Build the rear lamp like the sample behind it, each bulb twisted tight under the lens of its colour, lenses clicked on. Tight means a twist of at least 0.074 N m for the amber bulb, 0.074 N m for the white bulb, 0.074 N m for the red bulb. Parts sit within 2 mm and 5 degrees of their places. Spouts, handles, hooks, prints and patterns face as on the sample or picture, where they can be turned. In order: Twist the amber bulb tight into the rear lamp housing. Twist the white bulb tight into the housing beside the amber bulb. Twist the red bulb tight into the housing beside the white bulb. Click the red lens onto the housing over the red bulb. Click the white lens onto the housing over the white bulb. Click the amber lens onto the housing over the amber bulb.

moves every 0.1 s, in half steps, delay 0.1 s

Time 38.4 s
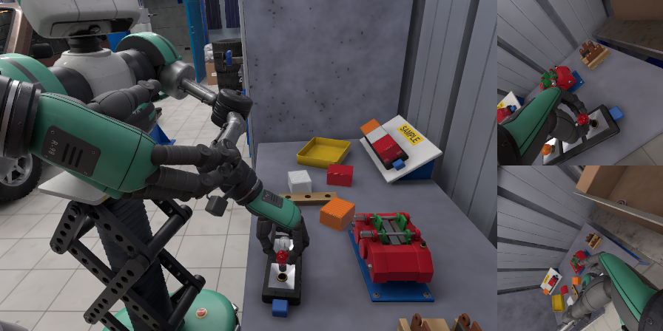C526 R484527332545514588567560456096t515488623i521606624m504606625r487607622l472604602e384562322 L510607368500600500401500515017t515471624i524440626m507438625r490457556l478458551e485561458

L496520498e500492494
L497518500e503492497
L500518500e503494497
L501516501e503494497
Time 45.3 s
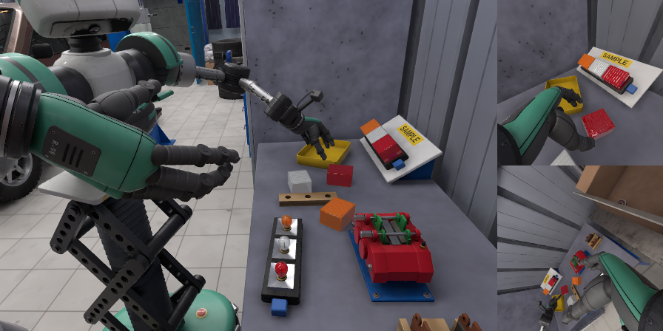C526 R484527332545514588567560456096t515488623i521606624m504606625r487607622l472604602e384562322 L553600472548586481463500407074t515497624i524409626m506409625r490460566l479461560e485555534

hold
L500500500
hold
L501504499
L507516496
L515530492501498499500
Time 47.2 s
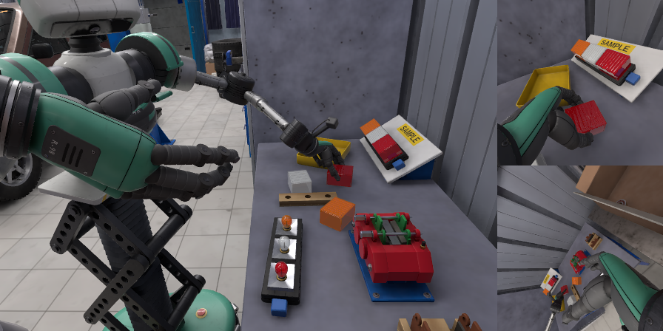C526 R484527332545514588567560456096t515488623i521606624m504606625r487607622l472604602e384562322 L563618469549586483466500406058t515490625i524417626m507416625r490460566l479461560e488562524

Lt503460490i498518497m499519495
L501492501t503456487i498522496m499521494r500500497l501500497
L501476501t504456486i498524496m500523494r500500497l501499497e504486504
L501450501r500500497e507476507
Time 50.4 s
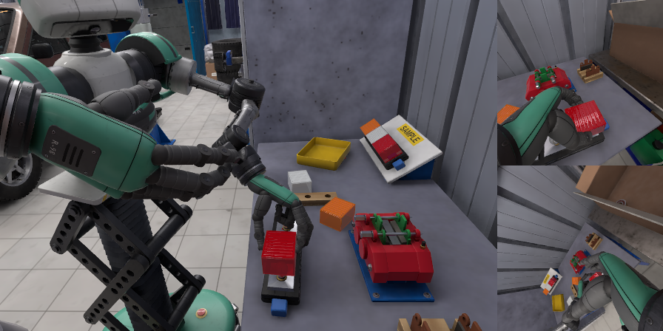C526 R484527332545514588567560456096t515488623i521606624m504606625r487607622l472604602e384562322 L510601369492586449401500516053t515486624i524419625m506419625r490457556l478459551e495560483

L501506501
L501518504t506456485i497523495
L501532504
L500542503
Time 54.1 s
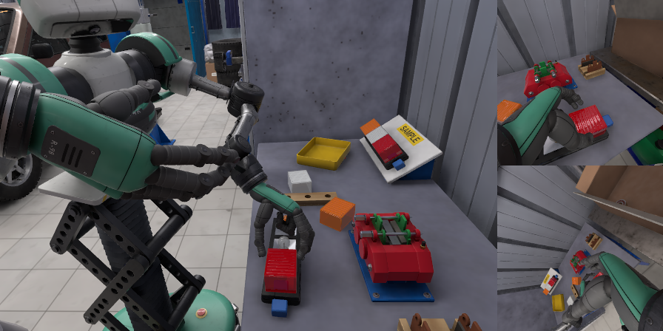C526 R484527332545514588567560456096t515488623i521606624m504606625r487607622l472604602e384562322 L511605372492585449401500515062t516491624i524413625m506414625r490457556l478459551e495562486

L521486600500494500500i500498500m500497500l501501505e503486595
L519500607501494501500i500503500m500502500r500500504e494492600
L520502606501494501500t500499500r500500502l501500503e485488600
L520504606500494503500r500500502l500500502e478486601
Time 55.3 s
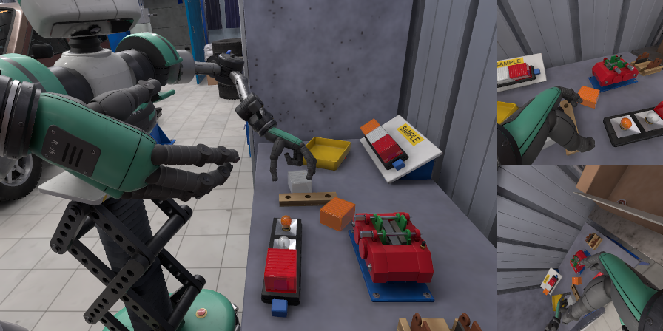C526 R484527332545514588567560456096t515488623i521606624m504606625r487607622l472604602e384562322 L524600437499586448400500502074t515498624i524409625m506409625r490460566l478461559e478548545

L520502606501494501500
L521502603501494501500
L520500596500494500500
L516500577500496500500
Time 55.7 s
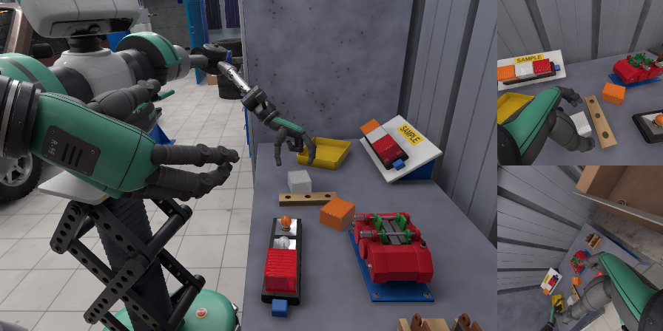C526 R484527332545514588567560456096t515488623i521606624m504606625r487607622l472604602e384562322 L528600460501586449400500498074t515498624i524409625m506409625r490460566l478461559e464540557

L512500554500496500500
L507500529
hold
L500500500
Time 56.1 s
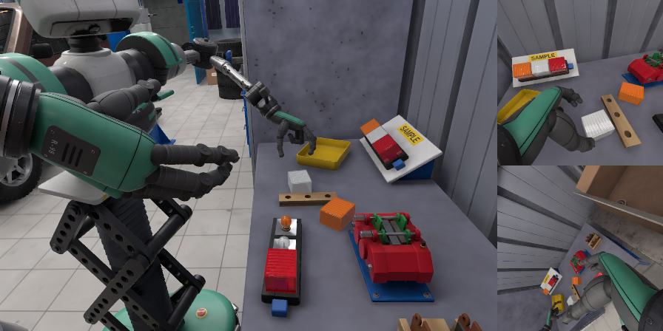C526 R484527332545514588567560456096t515488623i521606624m504606625r487607622l472604602e384562322 L531600472503586448400500495074t515498624i524409625m506409625r490460566l478461559e456536561

L499500499
hold
hold
hold
L499500499
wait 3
L500510494
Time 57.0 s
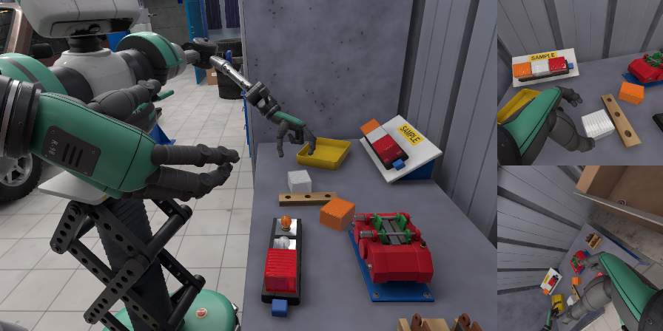C526 R484527332545514588567560456096t515488623i521606624m504606625r487607622l472604602e384562322 L531601472503586448400500495074t515498624i524409625m506409625r490460566l478461559e456536561

L502524487
L502540479
L503550473501498501500t500496500i500503500m500503500
L503554470t500494500i500506500m500505500
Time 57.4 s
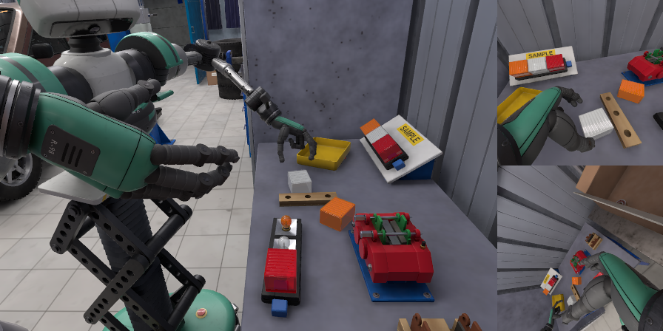C526 R484527332545514588567560456096t515488623i521606624m504606625r487607622l472604602e384562322 L531605469503586448400500495074t515498624i524409625m506409625r490460566l478461559e459538560

L501550472m500505500
L500540479t500495500i500506500m500505500
L499528484t500495500i500505500m500505500
L500514492t500495500i500505500m500505500
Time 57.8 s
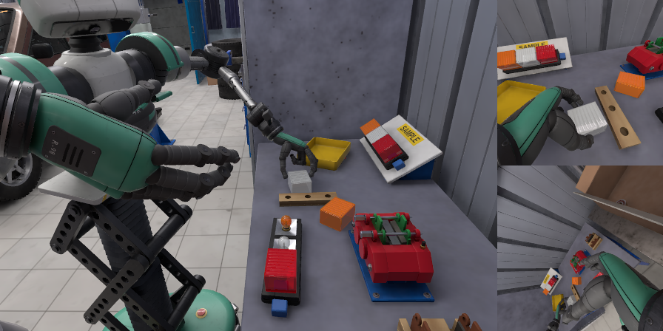C526 R484527332545514588567560456096t515488623i521606624m504606625r487607622l472604602e384562322 L532615464503586449400499494064t515493624i524414625m506413625r490460566l478461559e466544555

Lt500495500i500500501m500505500
Lt500500501i500501500m501500500
Lt501484499i499508500m500507499r500500499l501500499
Lt502468494i499518498m500515497r500500497l501499498
Lt504456486i498524496m499522494l501499497
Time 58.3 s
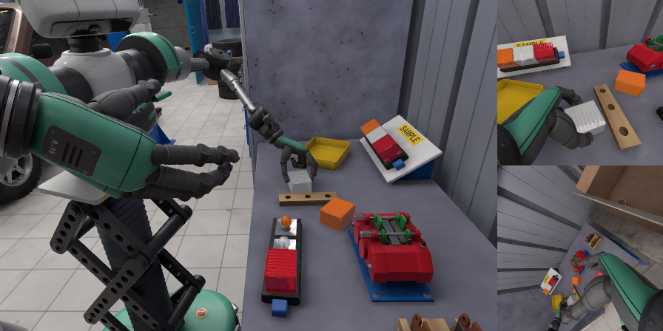C526 R484527332545514588567560456096t515488623i521606624m504606625r487607622l472604602e384562322 L532618463503586449400500494057t515489625i524417626m507417625r490460566l478461559e467545554

Lr500500497
Lt504456486i498525495m499523494r500500497l500500498
L500498500r500500497l500500498
L500482500r500500497l500500498
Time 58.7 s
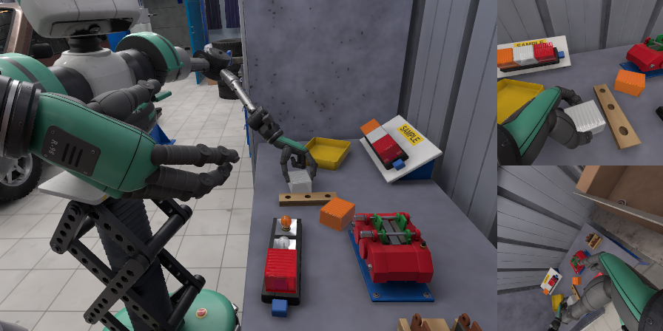C526 R484527332545514588567560456096t515488623i521606624m504606625r487607622l472604602e384562322 L532618463503586449400500494053t515486625i524418626m506418625r490460562l479460556e467545554

L500462500
L500434497t504456485r500499497l500499498
L499416490
L491428457499504499500
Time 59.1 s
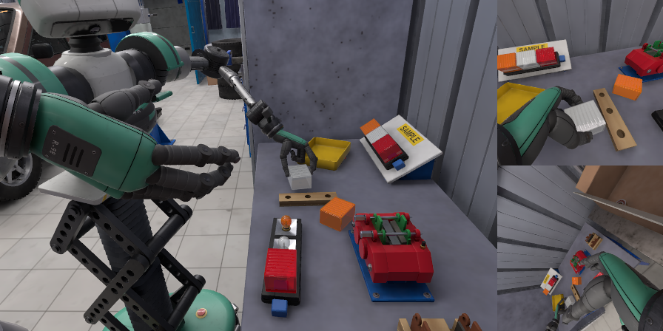C526 R484527332545514588567560456096t515488623i521606624m504606625r487607622l472604602e384562322 L532613463503586449400499494053t515486625i524419626m506418625r490460560l479460554e465543556

L481454420499508499500r500499498l500499498e541510471
L477478397500510500500e562522452
L475492393500510500500e567530439
L473500393500508500500r499499499e565534432
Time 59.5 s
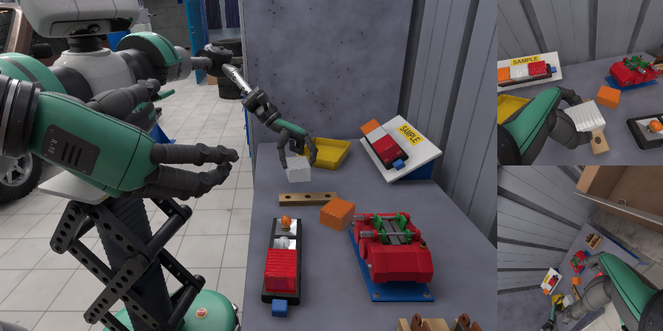C526 R484527332545514588567560456096t515488623i521606624m504606625r487607622l472604602e384562322 L528599448501586448400500498053t515486625i524418626m506418625r490458557l478458551e472544551

L473498393500508500500
L473496393500510500500
L473496393499510499500
L474498391499510499500e545524407
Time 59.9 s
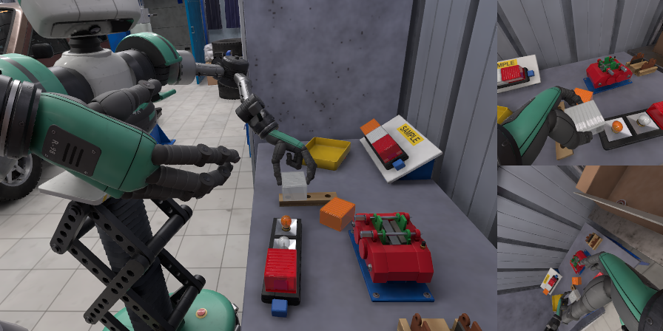C526 R484527332545514588567560456096t515488623i521606624m504606625r487607622l472604602e384562322 L522599425497586449400499505053t515486625i524418626m506418625r490458556l478458551e486551535

L474498391500508500500e540518404
L474498394500508500500e533516402
L474496400499508499500e524514408
L478496420499508499500e515510427
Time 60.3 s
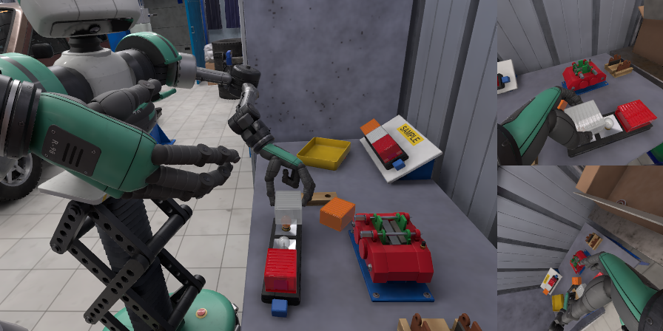C526 R484527332545514588567560456096t515488623i521606624m504606625r487607622l472604602e384562322 L517599402493586449401499512053t515486625i524418626m506418625r490458556l478458551e494556514

L486496446e507506448
L493498474500502500500
hold
hold
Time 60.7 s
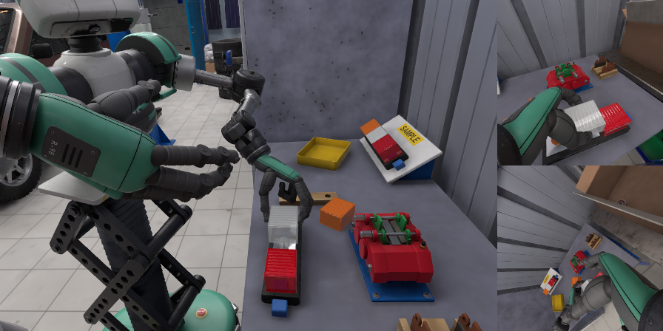C526 R484527332545514588567560456096t515488623i521606624m504606625r487607622l472604602e384562322 L513599389492586450401500515053t515486625i524418626m506418625r490458556l478458551e496557502

L500498500
L500500500
L497512497497502500500
L494526497
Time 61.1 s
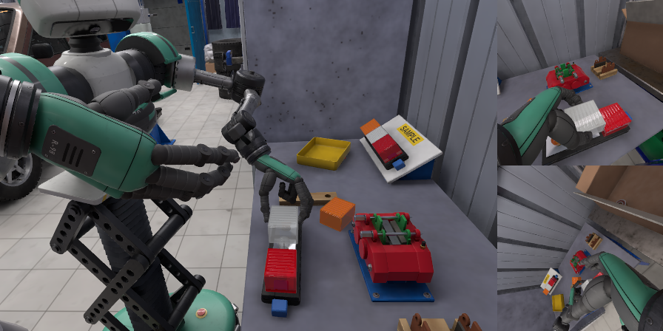C526 R484527332545514588567560456096t515488623i521606624m504606625r487607622l472604602e384562322 L513599389492586449401500516053t515486625i524418626m506418625r490458556l478458551e496557502

L496540498499502499500
L500546500
L499540501
L499526501
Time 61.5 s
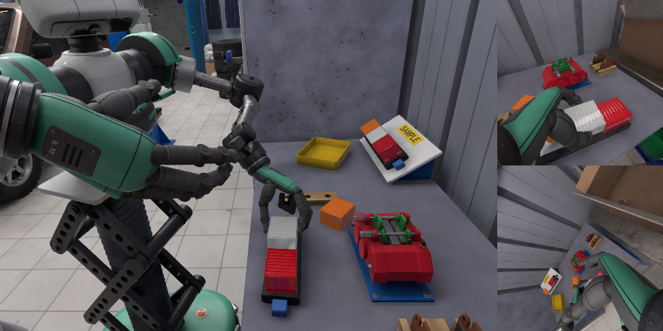C526 R484527332545514588567560456096t515488623i521606624m504606625r487607622l472604602e384562322 L513607388492585449401501517053t515486625i524418626m506418625r490458556l478458551e495562502

L500520500e499502499
L500516500
hold
L499504501
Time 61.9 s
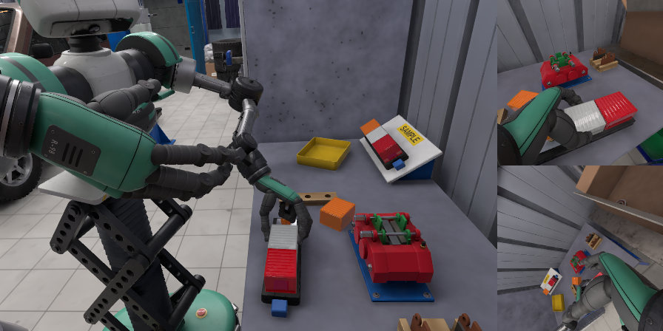C526 R484527332545514588567560456096t515488623i521606624m504606625r487607622l472604602e384562322 L513612388492585448401501517053t515486625i524418626m506418625r490458556l478458551e494563502

hold
hold
L499510499
L499520499
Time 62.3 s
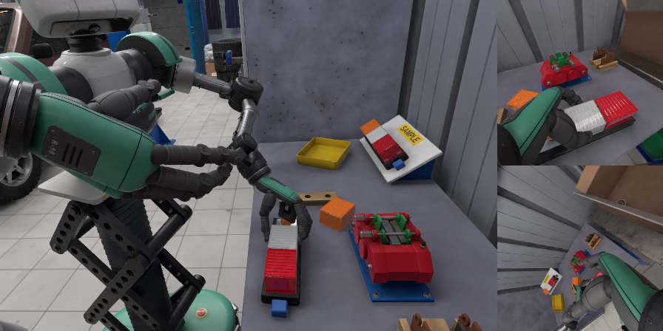C526 R484527332545514588567560456096t515488623i521606624m504606625r487607622l472604602e384562322 L513612388492585448401501517053t516486625i524418625m506418625r490458556l478458551e494563502

L497528500
L497536500501500501500
L499542499
L499548499
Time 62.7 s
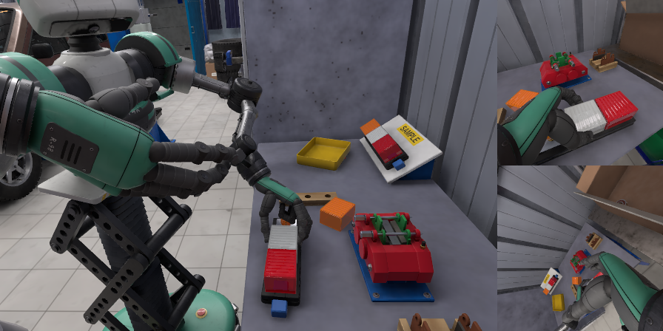C526 R484527333545514588567560456096t515488623i521606624m504606625r487607622l472604602e384562322 L513613388492584447402502517052t517486624i524418625m507419625r490458556l478458551e493564502

hold
L496544498
L497530497
L497516497
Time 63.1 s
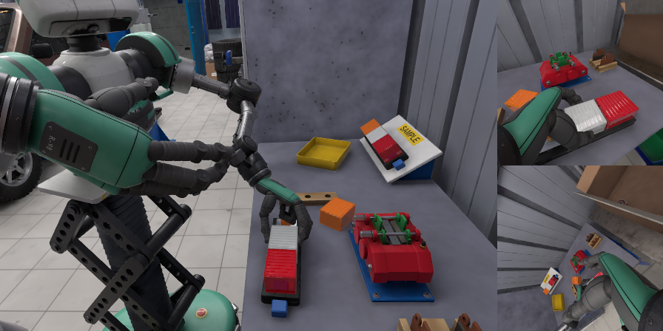C526 R483527333545514588567560456096t515488623i521606624m504606625r487607622l472604602e384562322 L513613388492584446402502518052t519486624i525418625m507419624r490458556l478458551e493564503

L497504497
L497494497e506490495
L497490497
L496488498
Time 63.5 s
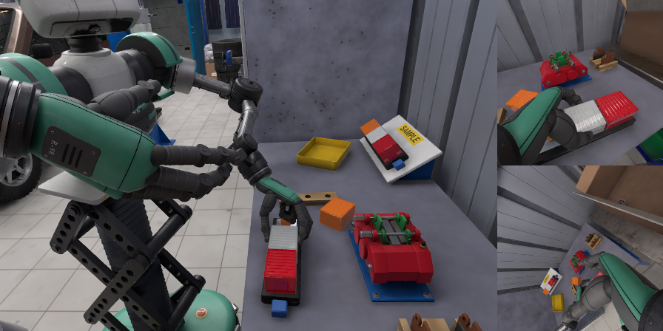C526 R484527332545514588567560456096t515488623i521606624m504606625r487607622l472604602e384562322 L513612388491585448401500517053t516486624i524418625m506419625r490458556l478458551e494563502

L497488500
hold
hold
Lt506456485r500499500
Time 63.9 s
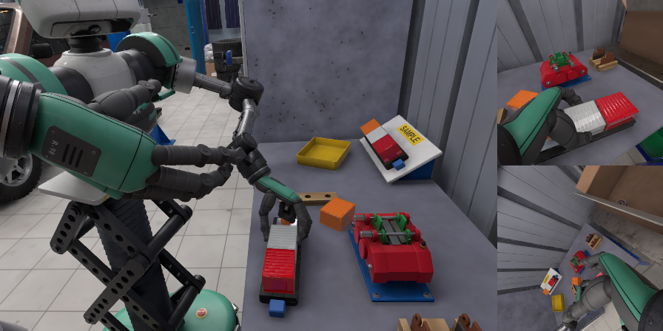C526 R484527332545514588567560456096t515488623i521606624m504606625r487607622l472604602e384562322 L513612388491585449401500517053t515486624i524419625m506418625r490458556l478458551e494563502

hold
hold
L500500500t504474495i499514498m500513497
L499504501t500498500i500501500m500501500r500501500
L499502501t500501500i500499500m500499500
